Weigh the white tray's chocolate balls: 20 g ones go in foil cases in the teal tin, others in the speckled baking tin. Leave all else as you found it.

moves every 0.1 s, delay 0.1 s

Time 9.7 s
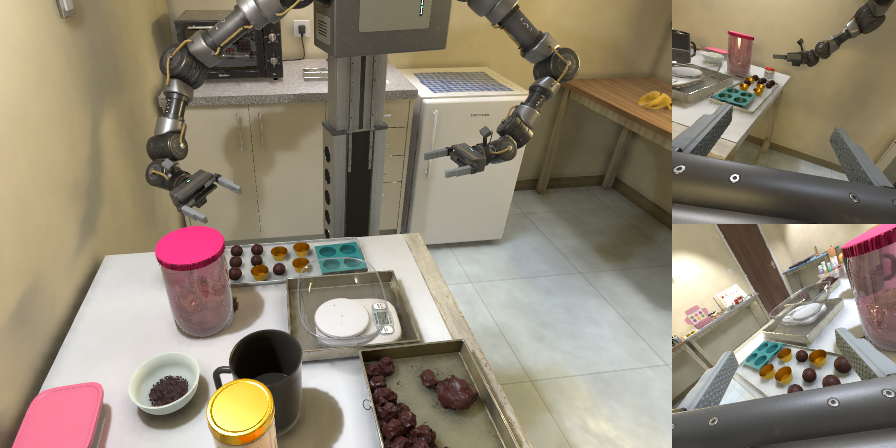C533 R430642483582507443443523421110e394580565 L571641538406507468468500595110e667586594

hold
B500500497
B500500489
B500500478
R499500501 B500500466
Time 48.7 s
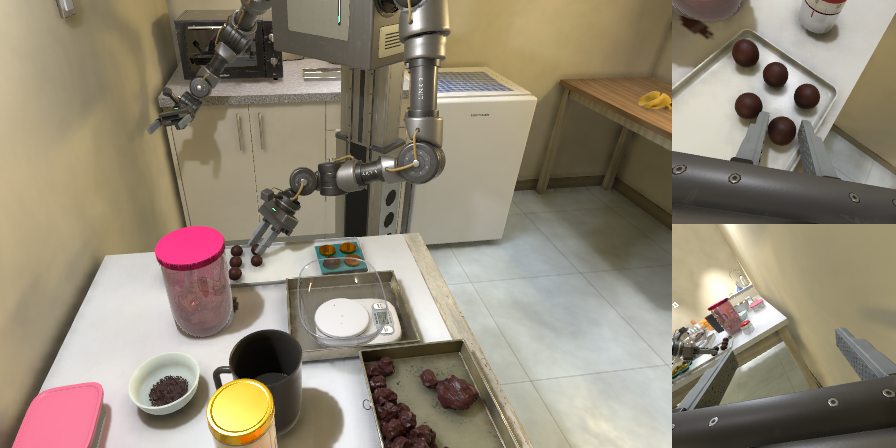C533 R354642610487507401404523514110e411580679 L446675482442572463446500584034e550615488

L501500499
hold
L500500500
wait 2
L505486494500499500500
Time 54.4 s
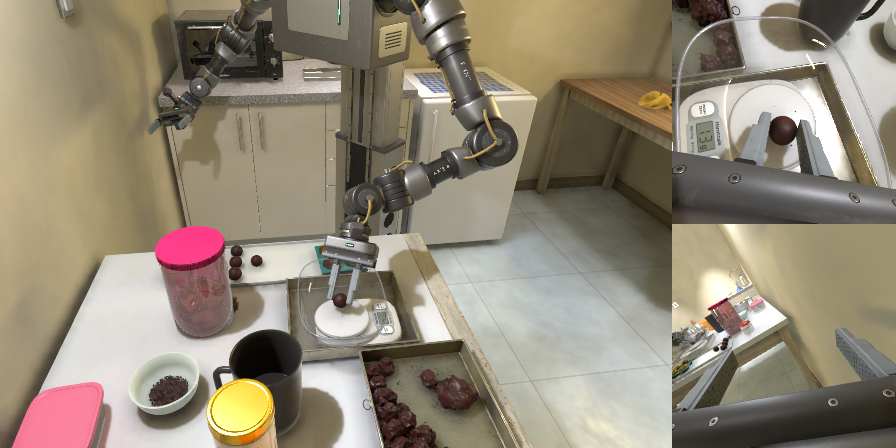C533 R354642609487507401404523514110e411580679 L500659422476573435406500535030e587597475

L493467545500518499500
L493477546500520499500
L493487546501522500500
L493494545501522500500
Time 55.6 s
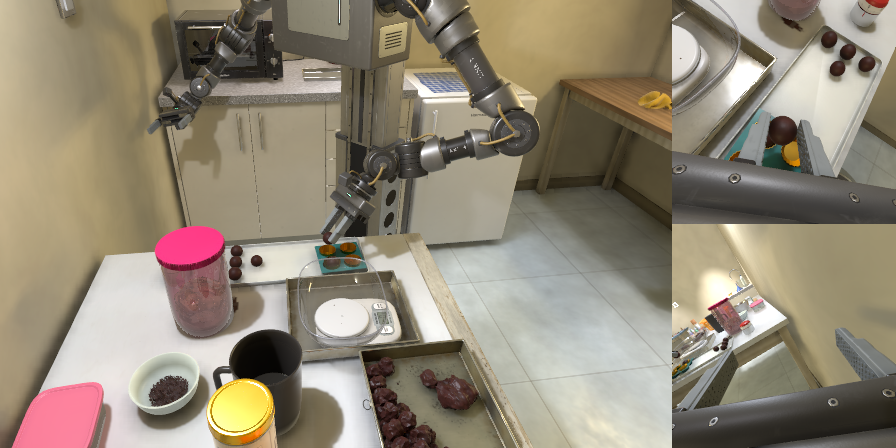C533 R354642610487507401404523514110e411580679 L493662474441574467451500587031e598598487

L498517514
L500507507501501499500
hold
L500500499
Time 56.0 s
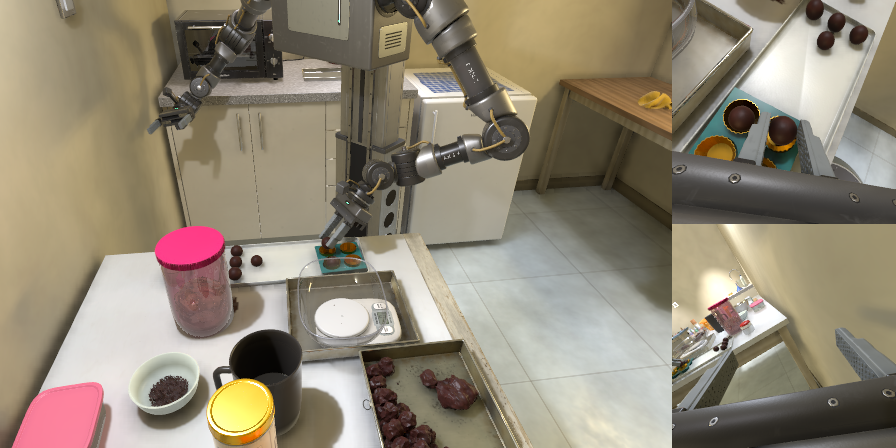C533 R354642610487507401404523514110e411580679 L492668479440574469455500589031e597600490

hold
L500502499
L500506500
L500509500
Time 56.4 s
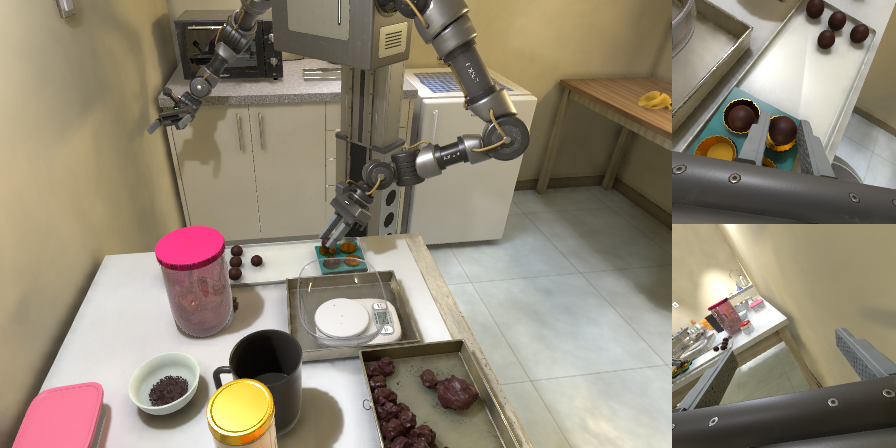C533 R354642609487507401404523514110e411580679 L492668479440574470455500589031e597599489

L500510500
L500507500500500500512
hold
hold
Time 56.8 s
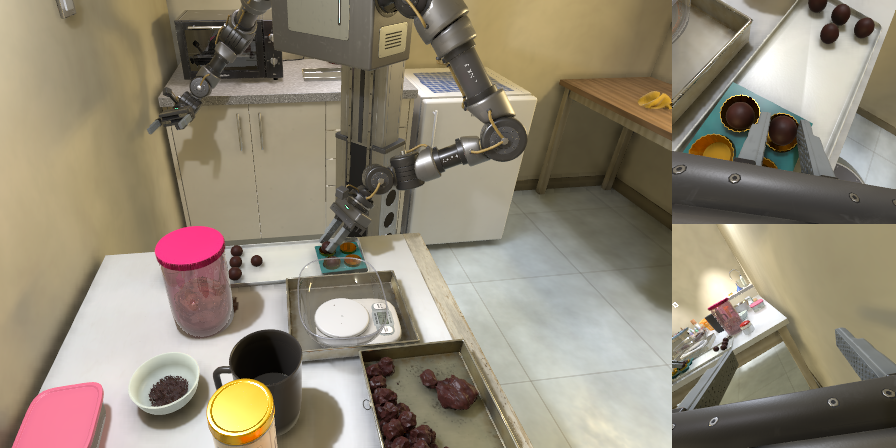C533 R354642609487507401404523514110e411580679 L492672479440574470455500589031e596600490

hold
hold
hold
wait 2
L485499497500500501500
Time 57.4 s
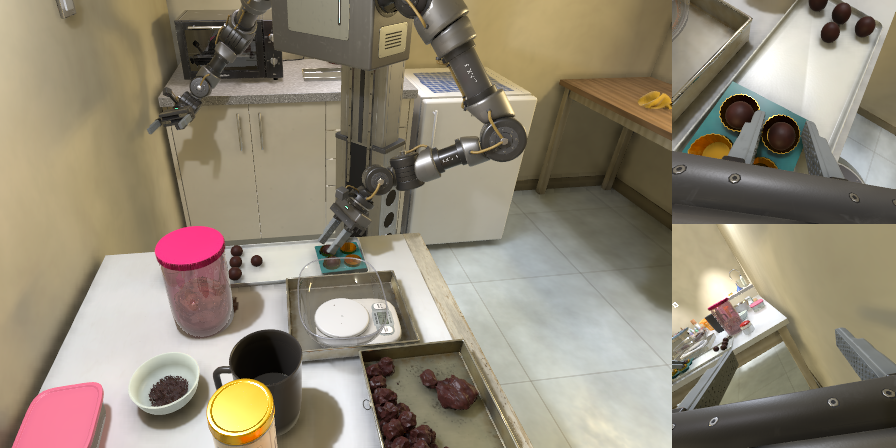C533 R354642609487507401404523514110e411580679 L492672479440574469455500589043e596601490

L469497494
L453495491
L447495490499499500500
L444495490499499501500
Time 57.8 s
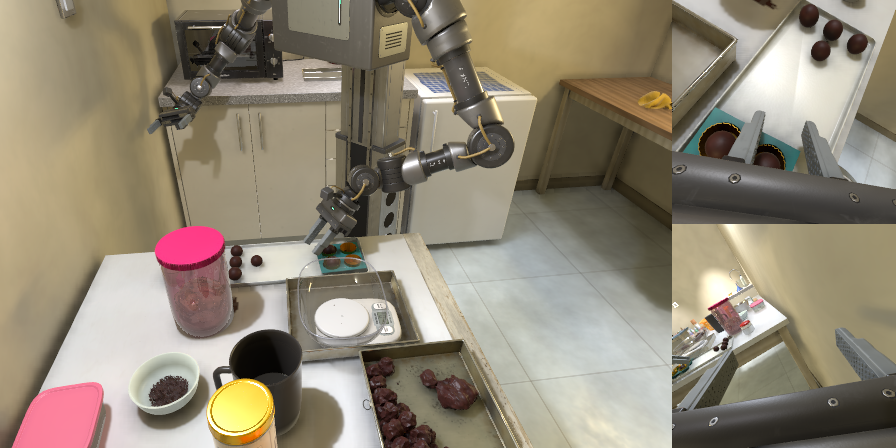C533 R354642609487507401404523514110e411580679 L480671477440574469454500589043e589605489

L444495490
L447494490500499501500
L451494491
L459496493
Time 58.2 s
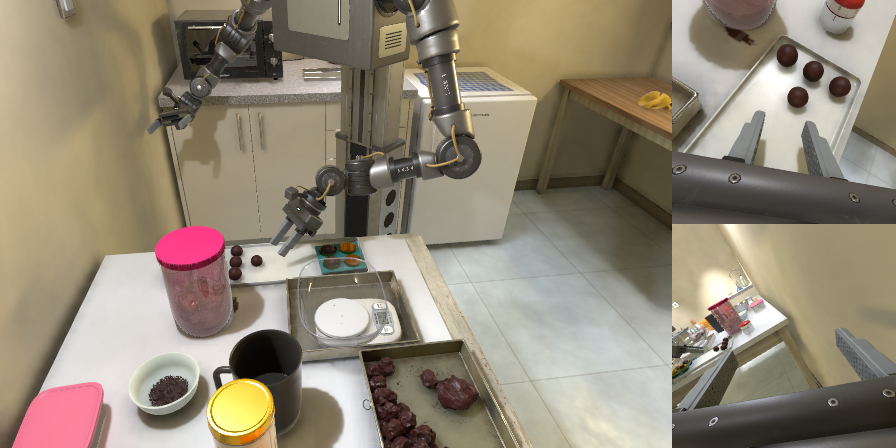C533 R354642609487507401404523514110e411580679 L457669473439573468453500588043e567613488

L469497495
L482498497500500501500
hold
hold
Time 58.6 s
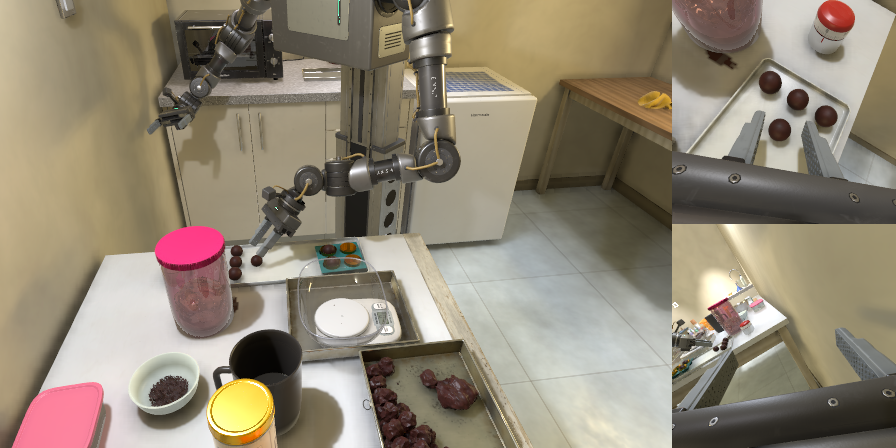C533 R354642609487507401404523514110e411580679 L449668471439572468453500588043e559614488

hold
hold
L499511499
L497521498500500500497
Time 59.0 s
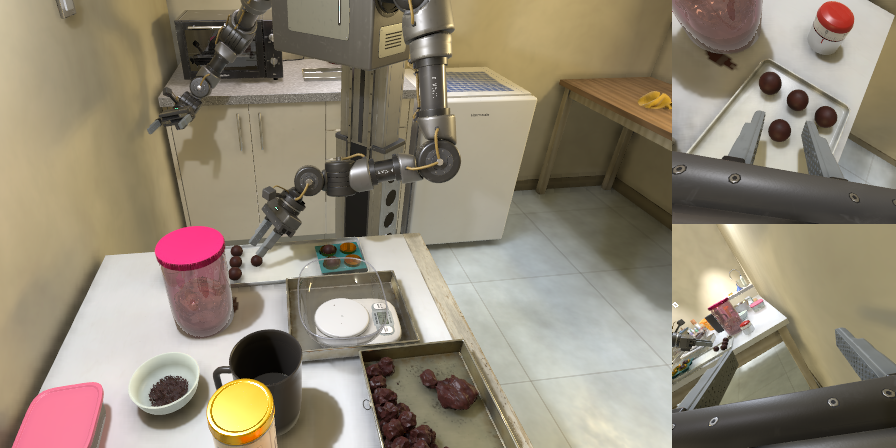C533 R354642610487507401404523514110e411580679 L449669471439572468453500588043e559614488

L497524498
L497518498
L498510499500499500497
hold
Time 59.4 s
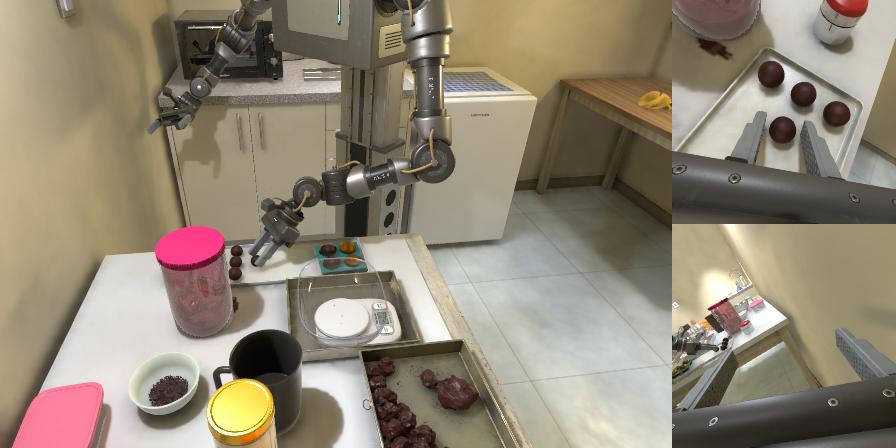C533 R354642609487507401404523514110e411580679 L448676470439572467453500588037e556615489

L501500500500500499497
hold
L500500500500500500497
L500500500
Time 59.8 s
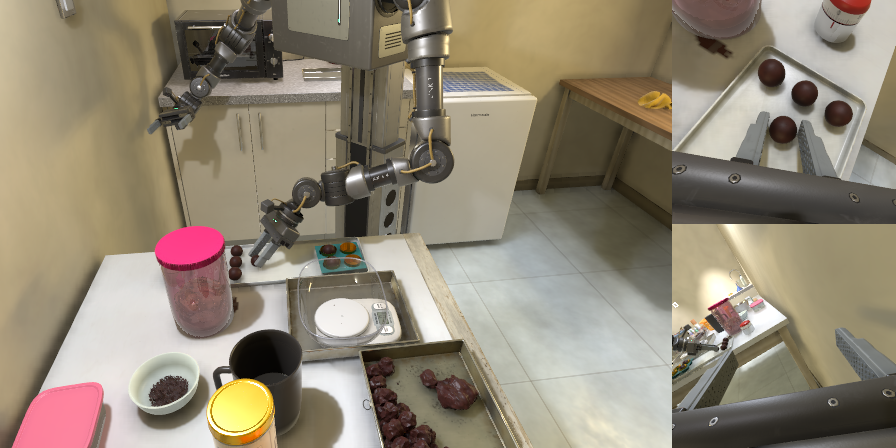C533 R354642609487507401404523514110e411580679 L448676470439572467453500588031e556615489

L500500500500500500497
hold
hold
L506484495500498500500e508498499
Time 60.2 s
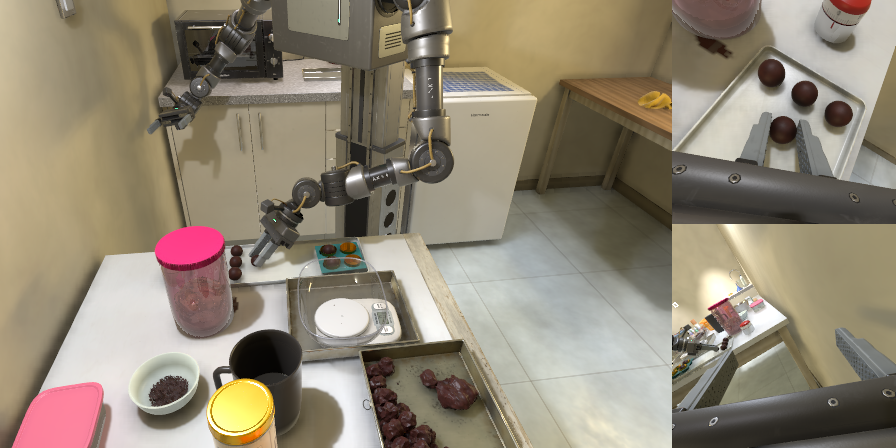C533 R354642609487507401404523514110e411580679 L448676470439572467453500588028e556615489

L512468488500497500500e516495494
L520455480500494500500
L526453474500491500500
L533456468500486500500
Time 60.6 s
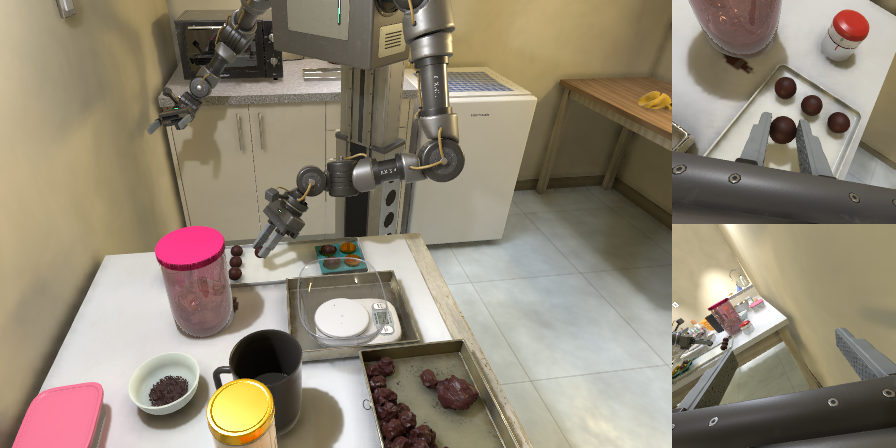C533 R354642610487507401404523514110e411580679 L453664465441573464448500585028e561613487

L536463463500483500500
L539472461500481500500
L540478459501479499500e519492494
L541484460501478499500e516493496
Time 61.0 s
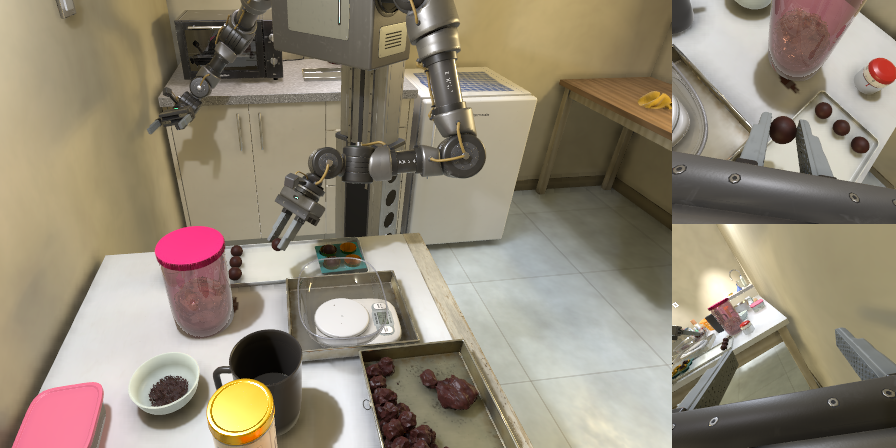C533 R354642609487507401404523514110e411580679 L469650450452573451428500569028e572608482

L541490460500479499500e514493496
L543500458500479500500
L544511457500480500500
L543522458500483499500
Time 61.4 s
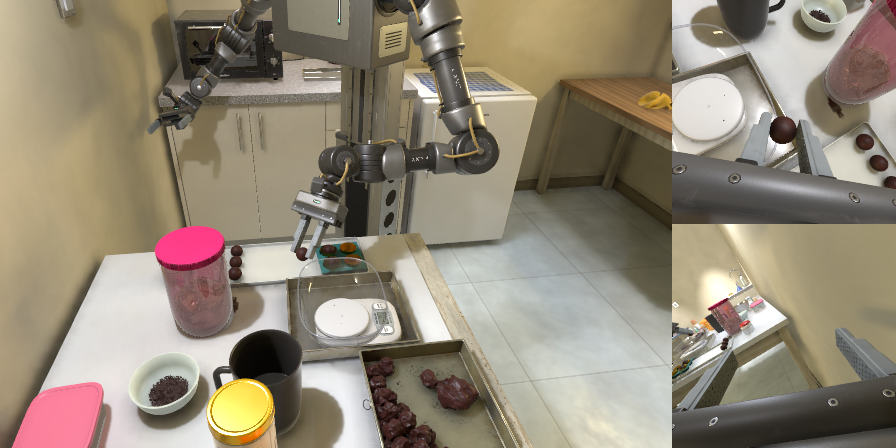C533 R354642610487507401404523514110e411580679 L482648437465573442414499550028e576606481

L540530461500486499500e510500508
L534534467500490500500
L528534473500492500500
L520527481500495500500
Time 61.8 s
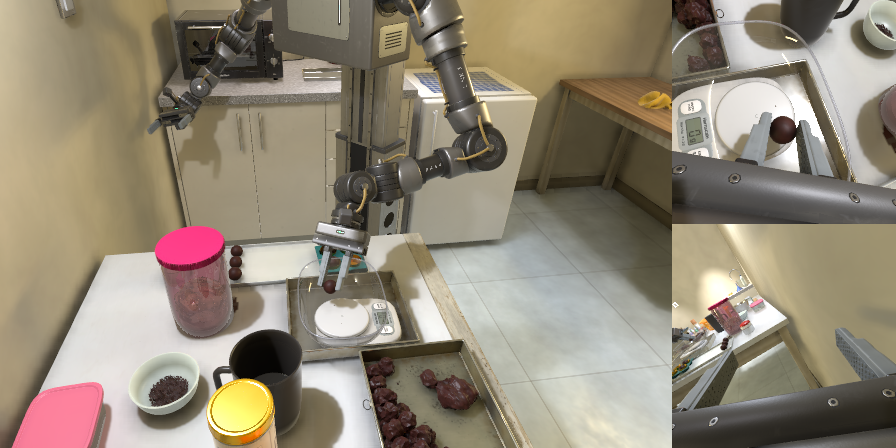C533 R354642609487507401404523514110e411580679 L497660422476574437406500535028e581606484

L514520487500496500500
L507511494
L503505498500499500510
hold
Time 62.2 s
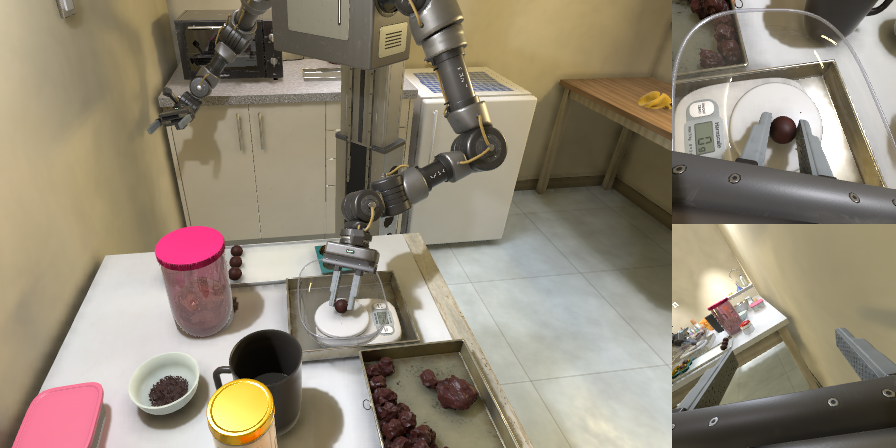C533 R354642609487507401404523514110e411580679 L501667418479574436405500530028e581606485

hold
hold
hold
hold
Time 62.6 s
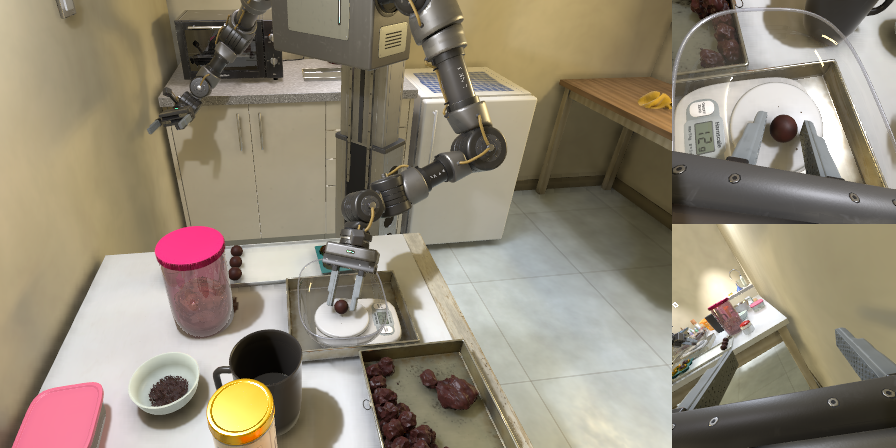C533 R354642609487507401404523514110e411580679 L502667418479574436405500530038e581606485

hold
hold
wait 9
L500500500500500500497
L500500500500500500496
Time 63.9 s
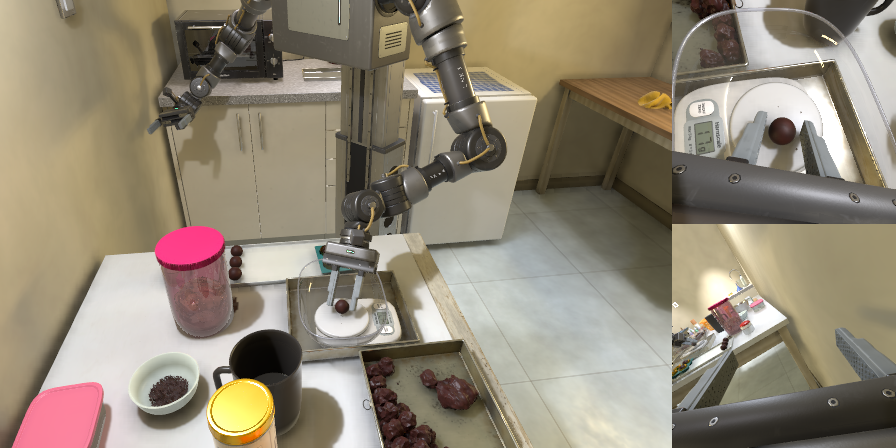C533 R354642609487507401404523514110e411580679 L501666418479574436405500530038e581606485

hold
L500500499500500500497
hold
L500500500500500500497
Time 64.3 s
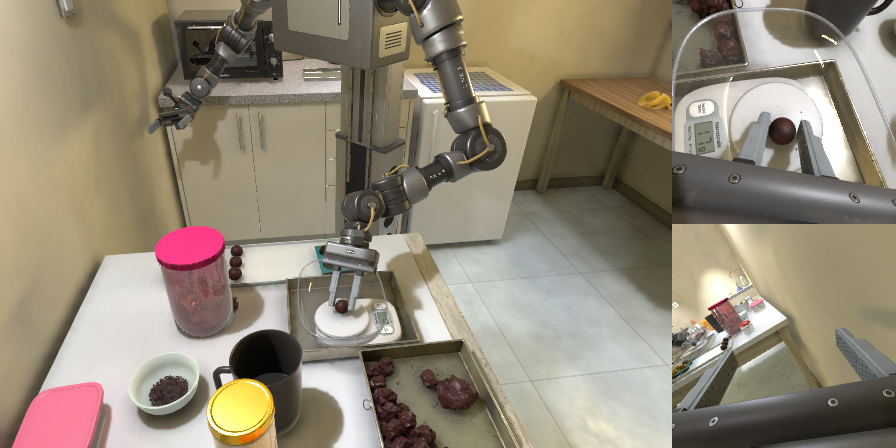C533 R354642609487507401404523514110e411580679 L501667418479574436405500530031e581606484

hold
L500500500500500500497
hold
hold
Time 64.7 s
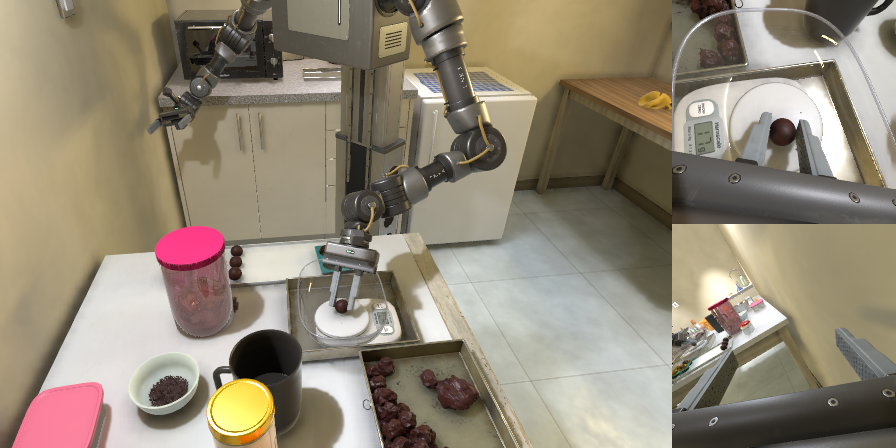C533 R354642609487507401404523514110e411580679 L501667418479574436405500530028e581606485

L500500500500500500496
L500500500500500500509
hold
hold
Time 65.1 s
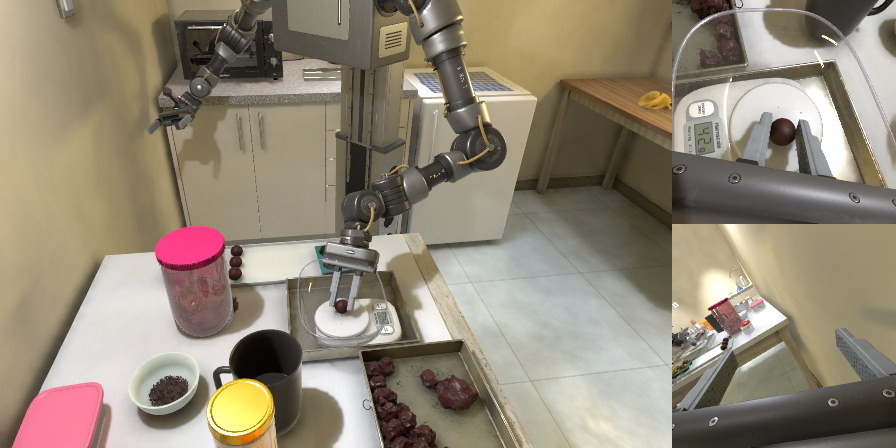C533 R354642609487507401404523514110e411580679 L501667418479574436405500530028e581606485

hold
hold
L505486494
L511472486
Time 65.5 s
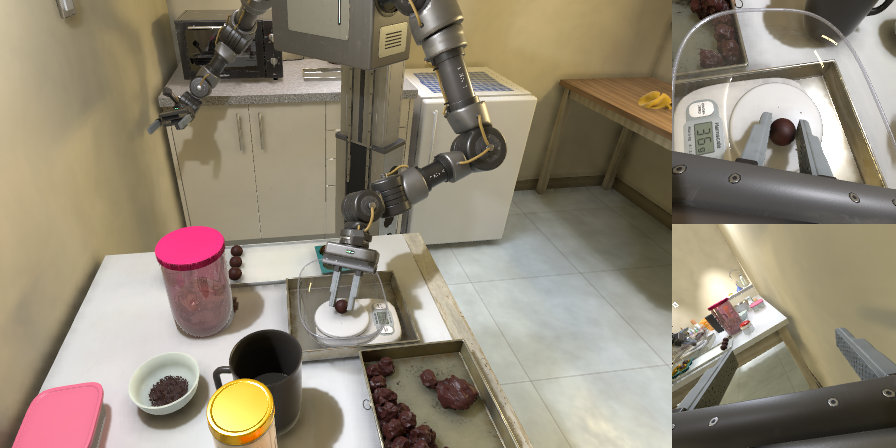C533 R354642609487507401404523514110e411580679 L501667418479574436405500530028e581606484

L519462475e518488494
L525464469e516489495
L530469462
L533476458
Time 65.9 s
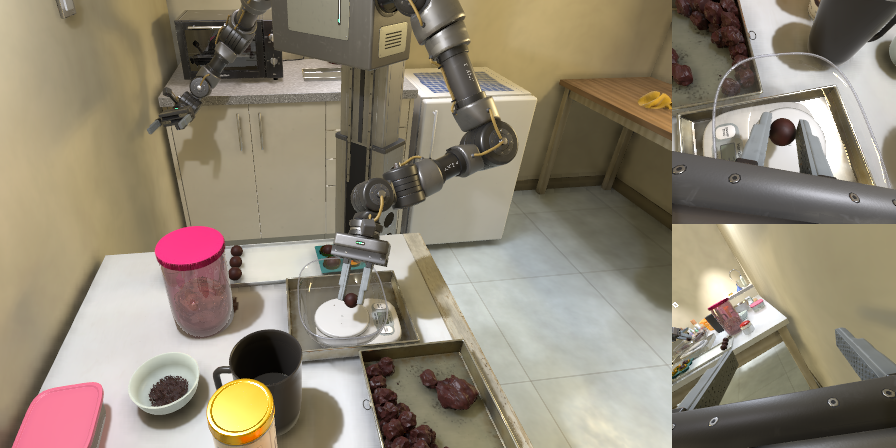C533 R354642610487507401404523514110e411580679 L509653408479574436405500530028e588601482

L535485455
L536490453e507485483
L536495453e505485483
L536497453e503485482
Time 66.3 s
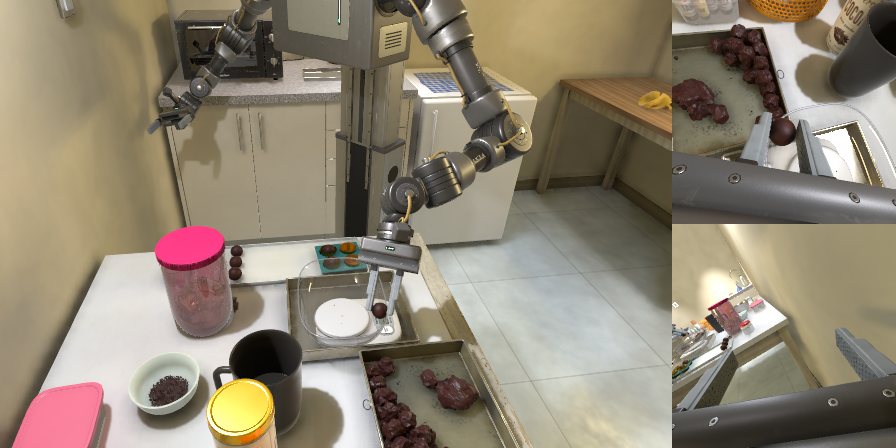C533 R354642609487507401404523514110e411580679 L522648391479574436405500531028e591595475

L536498454e501484480
L537499454e499484479
L536499453e496484478
L536501454e491485477
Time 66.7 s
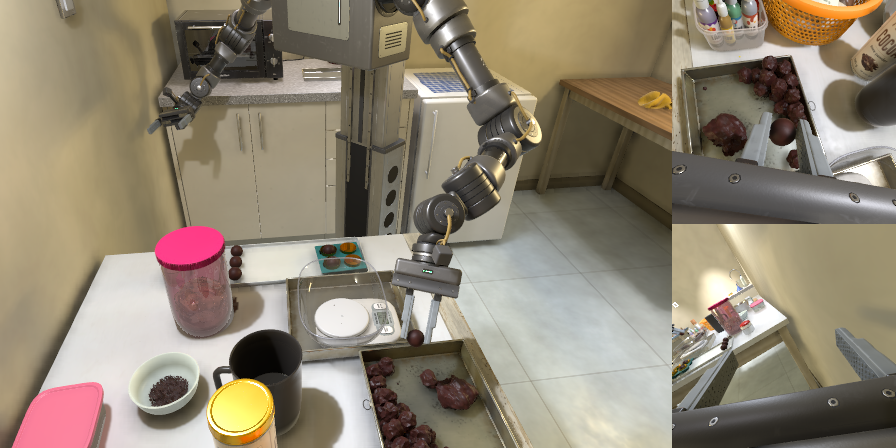C533 R354642609487507401404523514110e411580679 L536647374479574436405500531028e590589468

L534504456e487487476
L532509460e483488477
L525513468e481492479
L518515477e480494483
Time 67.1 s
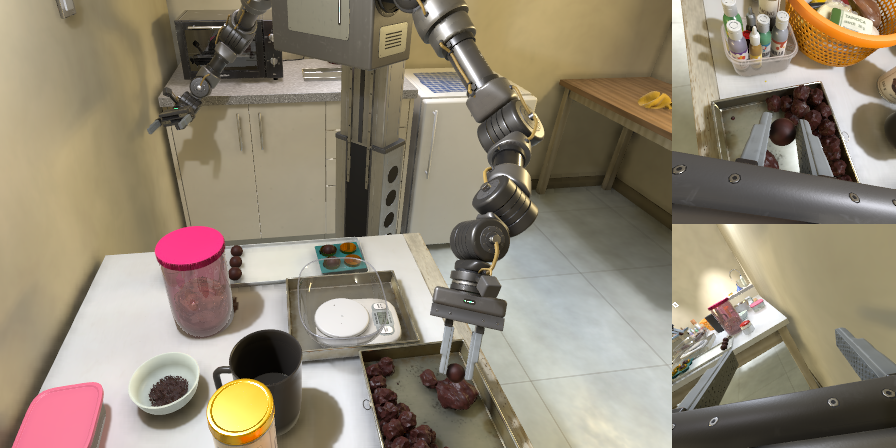C533 R354642609487507401404523514110e411580679 L548649357479574436405499531028e584585459

L509511488500500499500e486498490
hold
hold
L500500501
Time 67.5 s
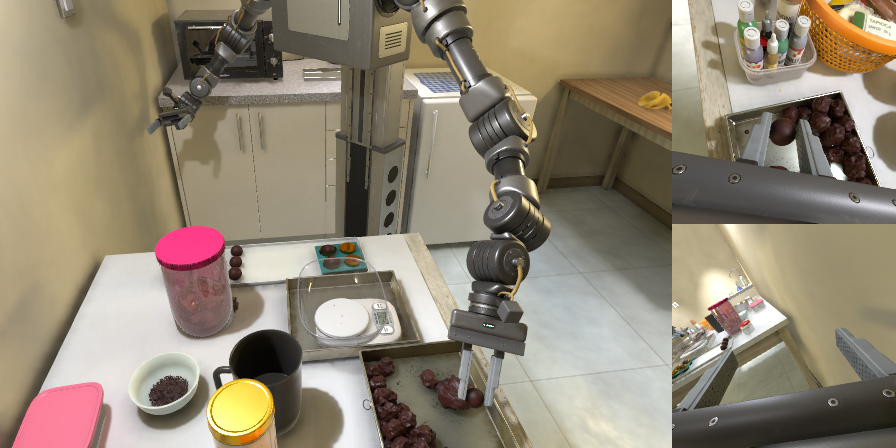C533 R354642609487507401404523514110e411580679 L552653353479574436405500531028e581584456

hold
R500502500 L500503500
R500509500e500509500 L500509500e500508500
R500518500e500518500 L500517500e500518500
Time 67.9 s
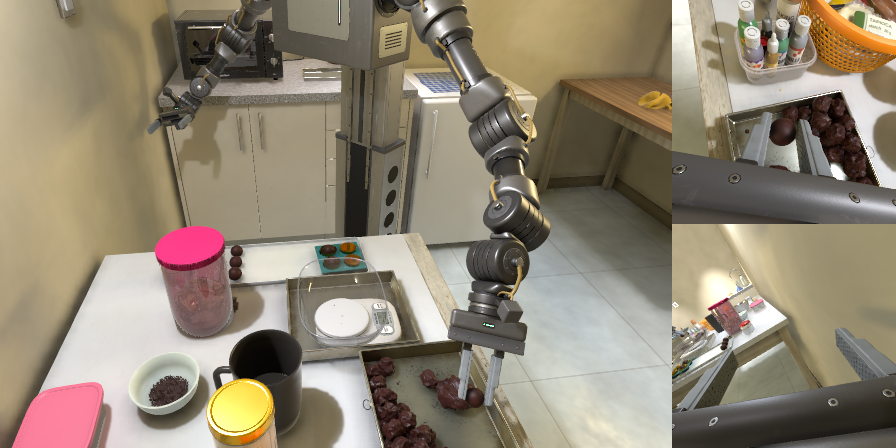C533 R354642610487507401404523514110e411580679 L552653353480574436405500531028e581584456

R500526500e500526499 L500525500e500525500
R500528500e499527498 L499527500e498526500
R500527500e499526498 L499527500e498525500
R500522500e500522502 L500522500e502524501
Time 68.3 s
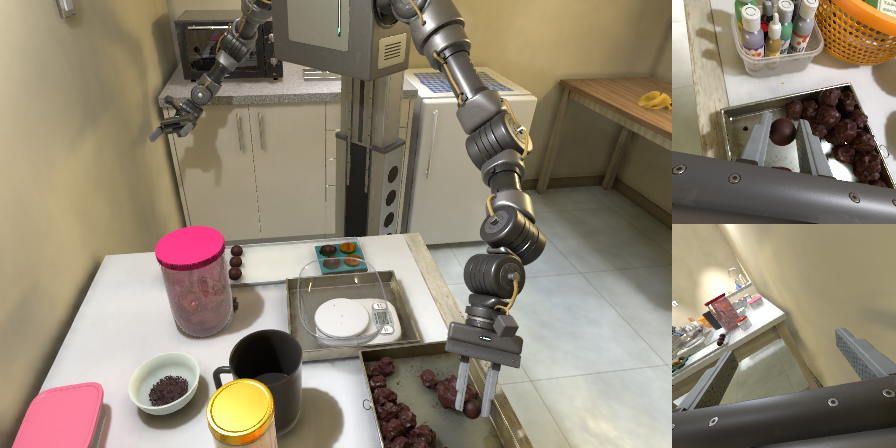C533 R354652609487507401404523514110e410591678 L552663353479574436405500531028e580594456

R500512500e501514504 L501512500e504516501
L501504500
hold
hold
